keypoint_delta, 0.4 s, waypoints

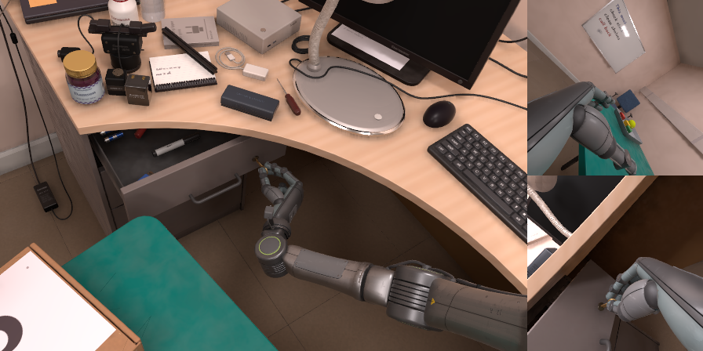R 89 1025 766, -50 17 85, 86 1 51, 0, tips 18 47 148, 28 63 149, 7 63 149, -12 51 66, -27 50 60. L -212 806 -322, -70 -5 71, 71 6 70, 114, tips 18 13 147, 25 -124 148, 5 -124 149, -15 -125 145, -33 -123 122. Camera 1622, 6 80 59, 100 -8 0

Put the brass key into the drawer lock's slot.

R496500506t502518493i498492496m500493496r500500501l501500500 L500500500500500500500500500
